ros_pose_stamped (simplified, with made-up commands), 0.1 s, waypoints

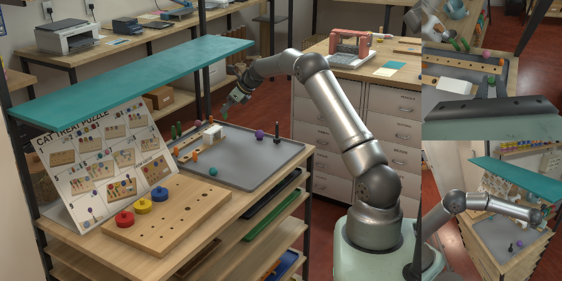R 563 -541 98, 63 -11 -77, -17 -99 0, 15. Base. Camera 192 1165 832, 22 -87 -44, -97 -22 -5
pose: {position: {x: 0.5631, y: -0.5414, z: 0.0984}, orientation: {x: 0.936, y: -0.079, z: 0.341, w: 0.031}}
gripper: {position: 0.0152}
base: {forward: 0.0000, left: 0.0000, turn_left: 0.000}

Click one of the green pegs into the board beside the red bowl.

pose: {position: {x: 0.5694, y: -0.4716, z: 0.1249}, orientation: {x: 0.937, y: -0.081, z: 0.339, w: 0.031}}
gripper: {position: 0.0000}
base: {forward: 0.0001, left: 0.0002, turn_left: 0.000}
